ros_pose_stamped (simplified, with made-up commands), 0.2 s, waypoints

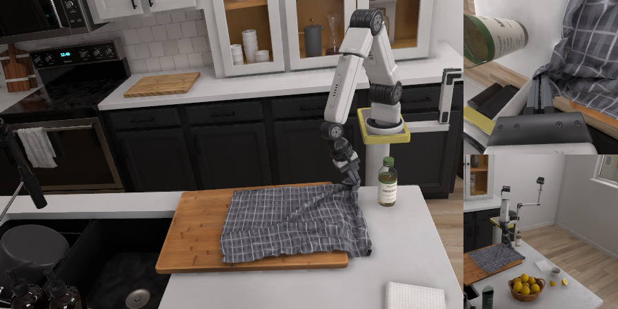R 411 -132 78, 4 37 -93, 40 -86 -32, 2. Camera 1486 -233 819, -84 -23 -49, -17 97 -16
pose: {position: {x: 0.4114, y: -0.1323, z: 0.0780}, orientation: {x: -0.961, y: -0.199, z: -0.060, w: 0.181}}
gripper: {position: 0.0018}

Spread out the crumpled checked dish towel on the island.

pose: {position: {x: 0.4090, y: -0.1213, z: 0.0652}, orientation: {x: -0.968, y: -0.105, z: -0.062, w: 0.218}}
gripper: {position: 0.0029}
